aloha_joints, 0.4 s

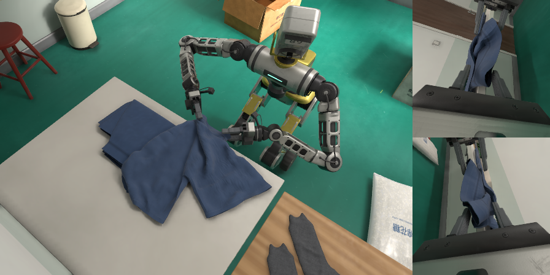R joints 23 73 -32 127 -65 8 -129, 455 -155 4, 64 77 -5, 7 0 100, 50. L joints 40 35 -51 128 -156 35 -54, 452 -27 4, 62 -78 -6, -10 0 -99, 48. Torso joints 113. Base. Camera 1097 340 1052, -46 -33 -82, -60 80 2
[0.697, 0.606, -0.882, 2.226, -2.723, 0.617, -0.944, 0.44, 0.405, 1.274, -0.558, 2.221, -1.130, 0.145, -2.255, 0.46, 0.113, 0.000, 0.000, 0.000]

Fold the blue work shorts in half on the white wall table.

[0.697, 0.606, -0.882, 2.226, -2.723, 0.617, -0.944, 0.42, 0.408, 1.275, -0.560, 2.222, -1.131, 0.145, -2.253, 0.39, 0.113, 0.000, 0.000, 0.000]
